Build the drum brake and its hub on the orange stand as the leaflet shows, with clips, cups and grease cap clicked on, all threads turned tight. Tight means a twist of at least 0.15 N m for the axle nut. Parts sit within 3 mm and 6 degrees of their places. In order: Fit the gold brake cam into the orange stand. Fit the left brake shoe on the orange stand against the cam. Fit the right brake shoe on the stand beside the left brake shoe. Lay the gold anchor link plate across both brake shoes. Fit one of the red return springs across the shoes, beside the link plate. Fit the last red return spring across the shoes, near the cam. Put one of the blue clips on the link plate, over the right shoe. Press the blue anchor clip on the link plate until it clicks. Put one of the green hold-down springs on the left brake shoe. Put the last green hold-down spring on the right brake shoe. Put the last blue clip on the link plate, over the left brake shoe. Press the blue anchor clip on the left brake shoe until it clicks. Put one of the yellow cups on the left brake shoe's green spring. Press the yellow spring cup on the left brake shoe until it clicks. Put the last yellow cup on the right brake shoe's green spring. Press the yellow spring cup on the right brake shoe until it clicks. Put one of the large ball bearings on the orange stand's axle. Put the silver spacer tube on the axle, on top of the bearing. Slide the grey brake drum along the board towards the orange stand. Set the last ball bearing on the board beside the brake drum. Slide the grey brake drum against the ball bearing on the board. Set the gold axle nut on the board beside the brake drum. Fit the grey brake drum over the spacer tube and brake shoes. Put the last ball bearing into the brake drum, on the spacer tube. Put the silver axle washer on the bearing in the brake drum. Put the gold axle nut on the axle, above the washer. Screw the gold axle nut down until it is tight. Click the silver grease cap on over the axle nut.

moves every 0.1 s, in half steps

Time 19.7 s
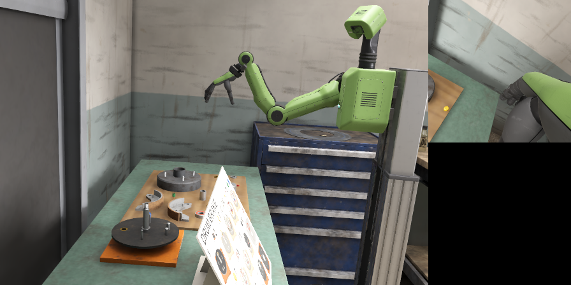C513 R508555709500600499401500513096t515488623i521606624m504606625r487607622e574566704

hold
B495500503
B483500509
B471500514
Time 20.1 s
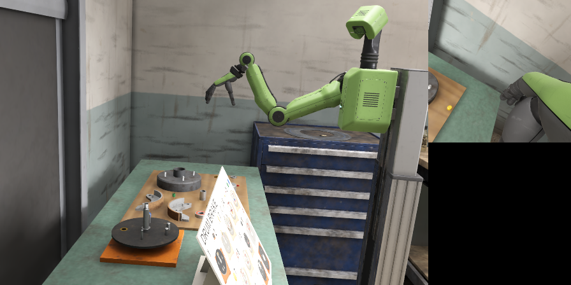C513 R509556707500600499401500512096t515488623i521606624m504606625r487607622e576566702

B467500516
B476500513
B490500507
B499500505
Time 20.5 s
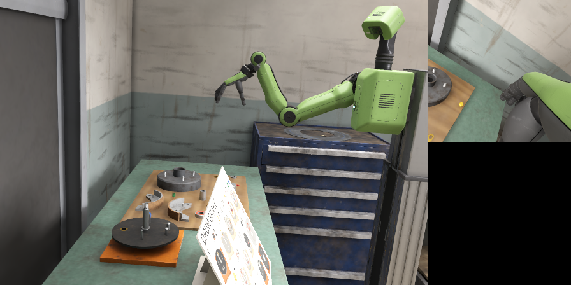C513 R519554700499600499400499509096t515488623i521606624m504606625r487607622e584566698

B502500510
B501500519
B500500526
R505496496 B500500532
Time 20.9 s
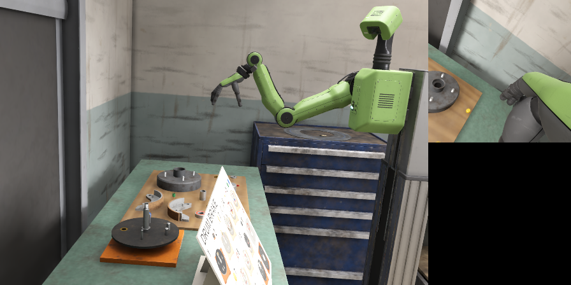C513 R516555690500600499400500502096t515488623i521606624m504606625r487607622e582566693

B500500538
B500500545
R499500498 B500500551
B500500556
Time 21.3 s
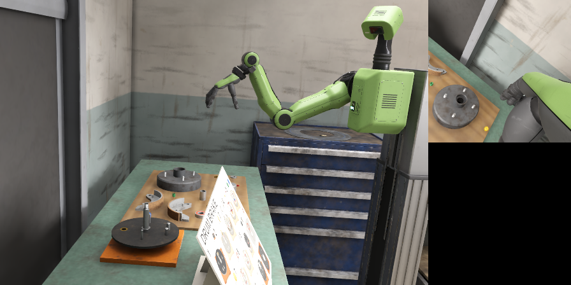C513 R511555667500600499401500488096t515488623i521606624m504606625r487607622e576566681

B500500561
R499500498 B500500566
B500500570
R499500498 B500500574
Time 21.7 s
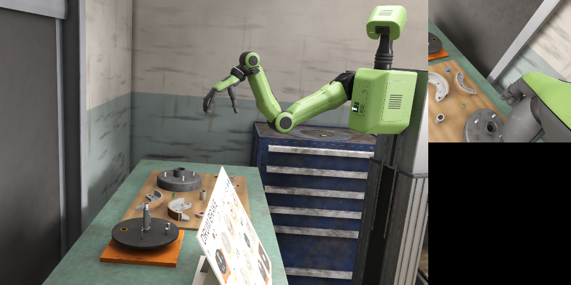C513 R510555633500600499405500468096t515488623i521606624m504606625r487607622e572566661

B500500577
B500500579
B500500581
B500500583
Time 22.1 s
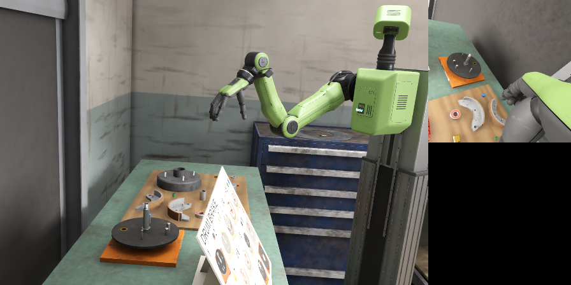C513 R518555595500600499416500446096t515488623i521606624m504606625r487607622e571566637

B500500584
B500500585
B500500584
R502500499 B500500584
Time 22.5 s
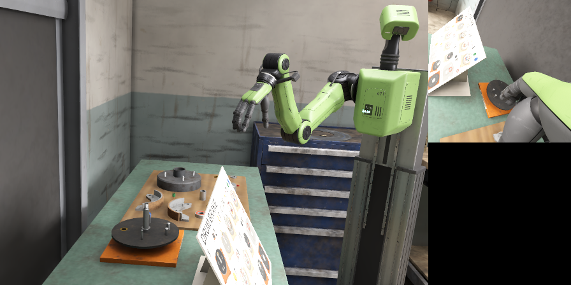C513 R537555557501600499432500427096t515488623i521606624m504606625r487607622e578566611

B500500582
B500500580
B500500577
B500500575
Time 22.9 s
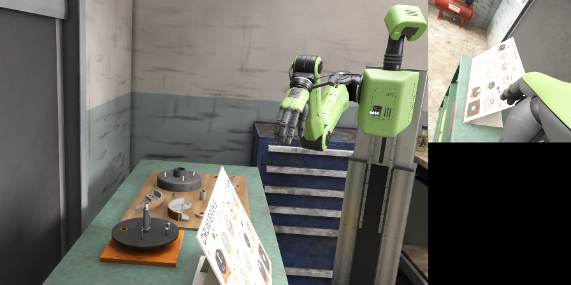C513 R563555527501600499452500412096t515488623i521606624m504606625r487607622e590566589

B500500571
B500500566
B500500561
B500500557
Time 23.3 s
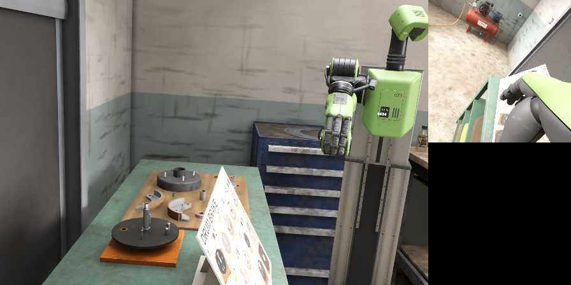C513 R589555508501600499470500405096t515488623i521606624m504606625r487607622e603566573

B500500552
R500500500 B500500546
R498500501 B500500540
B500500533
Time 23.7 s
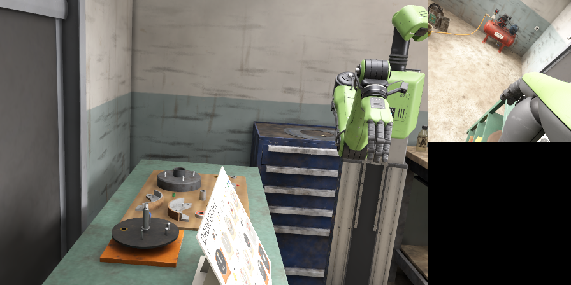C513 R607555499501600500482500402096t515488623i521606624m504606625r487607622e615566564

B500500526
B500500520
R501500502 B500500514
R499500503
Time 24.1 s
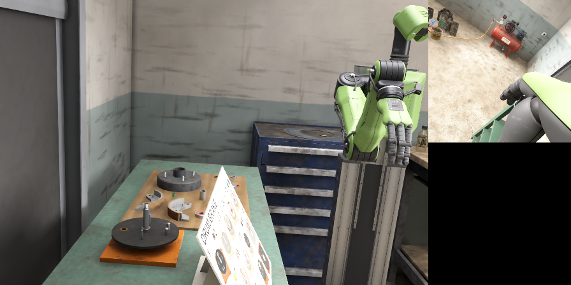C513 R617555495501600500488500401096t515488623i521606624m504606625r487607622e620566561

hold
hold
hold
hold
hold
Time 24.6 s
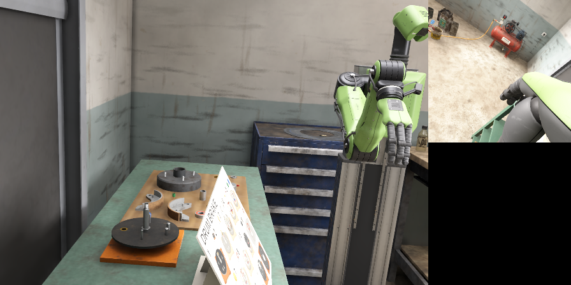C513 R616555495501600500488500401096t515488623i521606624m504606625r487607622e620566561

Rm500497500
Ri498500500m500480498r500487501
Ri496500500m500453483r500460494
Ri495500500m502445459r502440468
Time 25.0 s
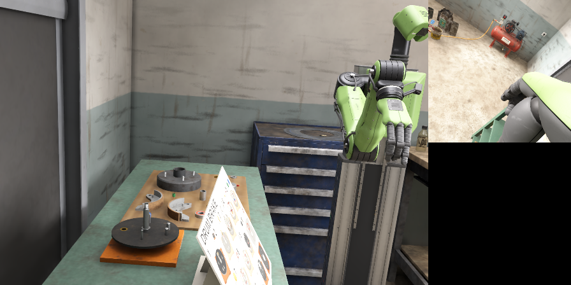C513 R616555495501600500488500401084t515488623i518605624m504568615r487576619e620566561

Rm503463455r503451451
Ri498500500m502486469r503478454
hold
hold
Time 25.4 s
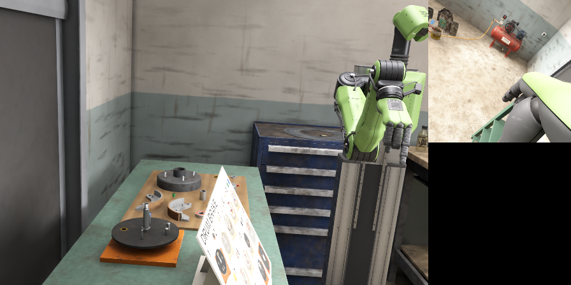C513 R616555495501600500488500401072t515488623i515605624m506543575r490540567e620566561

R467514513491510504500t500501500i500498500m500500499
R431530527481522505500t500510501i500490501
R408536540485528506500t500514501i500487501
R400536546494530507500t500515501i500485501
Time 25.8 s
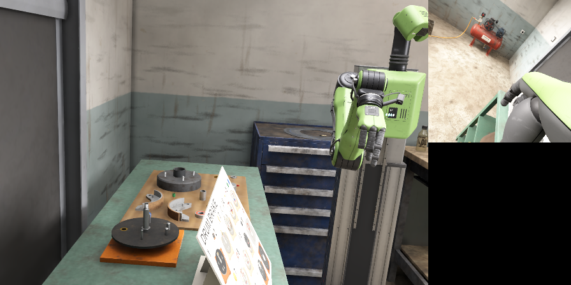C513 R604560500497600491475490404057t515497624i515595625m506543575r490540566e612575568

R399534550497532508500t500513500i500486500
R402530558495532510500t500513500i500487500
R403524566494530513500t500513500i500488500
R404518572495530515500t500512500i500495500
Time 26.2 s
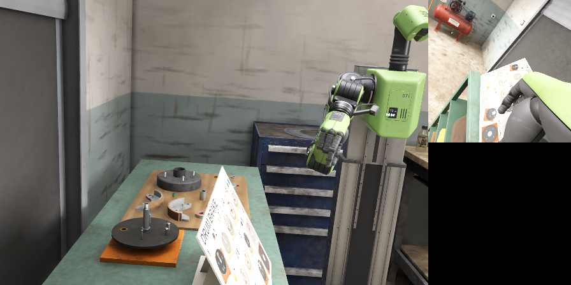C513 R582567512487598489454484413032t515514624i515578625m506543575r490540566e596583581

R410510576494528517500i500495500
R419504577493526520500t500502500i500496500
R437498568495520519500t500498500i500499500
R454494553498514516500t500506499i500493499m500500498r500500499
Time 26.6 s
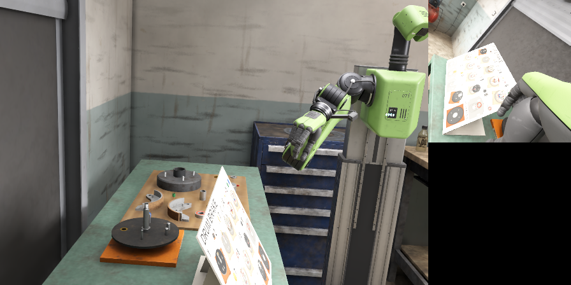C513 R563568529470594487441471425024t515519624i515573625m506543574r490540566e579585598

R477496528499508509500t500502500i500499500m500500499r499500500
Rt500506499i500494499r500500499
Rt500498500i500502500m500500501r500500501
hold
